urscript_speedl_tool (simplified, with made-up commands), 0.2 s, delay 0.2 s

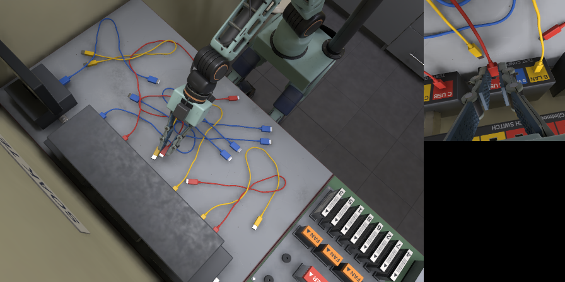R -25 889 283, -36 78 -51, 81 0 -58, 15. Base. Camera 1786, 11 94 32, 99 -12 0

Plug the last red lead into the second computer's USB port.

speedl(in_tool([-0.025, -0.001, 0.083, 0.04, 0.00, 0.06]), a=5)
rq_move(255)
set_base([0.000, 0.000, 0.00])
